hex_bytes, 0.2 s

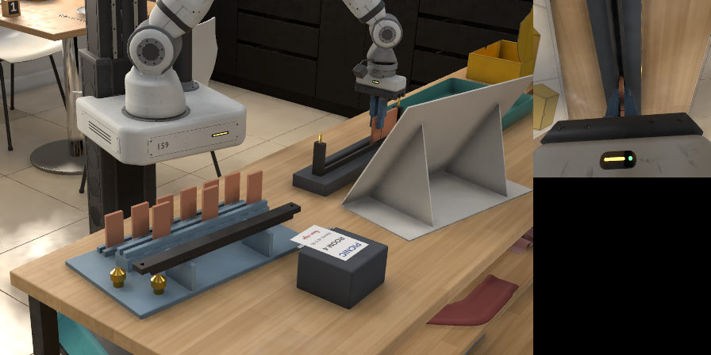R 291 642 1819, 1 100 -1, -79 1 61, 6. Base. Camera 732, 2 40 92, 100 -4 0

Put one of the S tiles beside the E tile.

8027FE804800800800C71800800800
